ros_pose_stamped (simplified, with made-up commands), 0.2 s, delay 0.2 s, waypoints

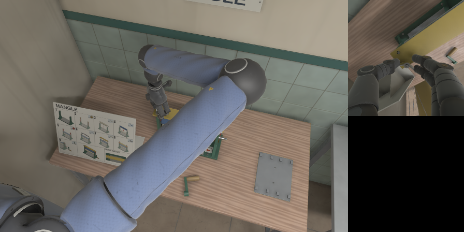R 746 -162 1036, 0 0 -100, -57 -82 0, 31, tips 0 -26 176, 15 23 176, -15 31 178. Base. Camera 104 -502 2125, 49 20 -85, 34 -94 -2
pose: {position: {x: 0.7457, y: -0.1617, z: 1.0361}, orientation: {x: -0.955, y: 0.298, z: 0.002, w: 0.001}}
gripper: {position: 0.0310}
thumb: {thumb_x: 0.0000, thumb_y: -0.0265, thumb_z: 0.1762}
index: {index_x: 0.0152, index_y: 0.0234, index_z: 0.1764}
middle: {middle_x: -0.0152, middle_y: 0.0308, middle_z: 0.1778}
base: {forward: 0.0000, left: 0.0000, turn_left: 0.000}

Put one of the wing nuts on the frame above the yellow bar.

pose: {position: {x: 0.7460, y: -0.1615, z: 1.0353}, orientation: {x: -0.955, y: 0.296, z: 0.002, w: 0.001}}
gripper: {position: 0.0407}
thumb: {thumb_x: 0.0000, thumb_y: -0.0309, thumb_z: 0.1764}
index: {index_x: 0.0152, index_y: 0.0287, index_z: 0.1764}
middle: {middle_x: -0.0152, middle_y: 0.0362, middle_z: 0.1781}
base: {forward: -0.0001, left: 0.0000, turn_left: 0.000}
